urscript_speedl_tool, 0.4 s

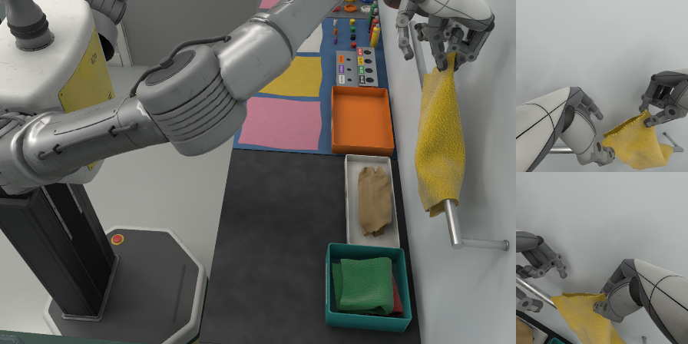R 306 475 625, 8 100 -6, 99 -8 -9, 0, tips 17 42 134, 18 59 135, 7 48 68, -11 46 61. L 309 517 719, 4 51 -86, -100 8 0, 37, tips 12 -13 134, 16 -86 135, 7 -47 80, -11 -43 71. Base. Camera 1036, 0 77 64, 100 0 0

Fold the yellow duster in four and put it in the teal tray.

speedl(in_tool([0.000, 0.000, 0.000, 0.00, 0.00, 0.00]), a=5) # right
rq_move(255) # right
set_thumb([0.000, 0.000, 0.000]) # right
set_index([0.000, 0.000, 0.000]) # right
set_middle([0.000, 0.000, 0.000]) # right
set_ring([0.000, 0.000, 0.000]) # right
speedl(in_tool([-0.005, -0.015, 0.051, -0.11, -0.03, 0.04]), a=5) # left
rq_move(177) # left
set_thumb([0.001, -0.002, 0.001]) # left
set_index([0.000, 0.003, 0.001]) # left
set_middle([0.000, 0.000, 0.005]) # left
set_ring([0.000, 0.000, 0.002]) # left
set_base([0.000, 0.000, 0.000])
